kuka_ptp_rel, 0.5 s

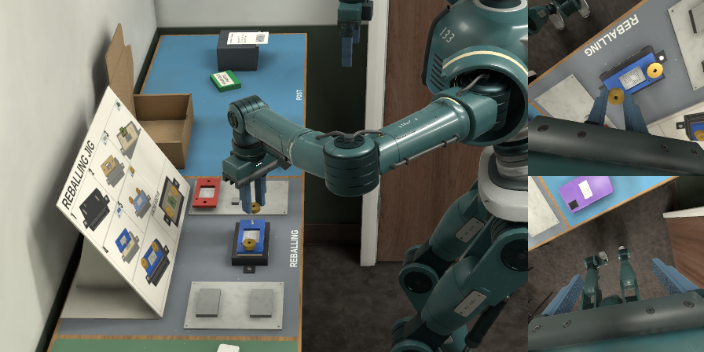R joints 107 40 -82 123 -69 98 -95, 332 -118 1105, 0 0 -100, 0 -100 0, 110. L joints 91 54 -98 99 -90 82 11, 471 269 939, 0 -1 -100, 56 83 -1, 25. Torso joints 413. Base. Camera 105 1566 1929, 21 -80 -57, -97 -23 -4

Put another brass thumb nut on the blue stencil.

R: PTP_REL {A1 0.04, A2 -0.04, A3 0.02, A4 0.00, A5 0.04, A6 0.02, A7 0.05}
L: PTP_REL {A1 -1.76, A2 -1.33, A3 -0.52, A4 -1.64, A5 -1.09, A6 -1.80, A7 -0.14}
L: GRIP(13.8)
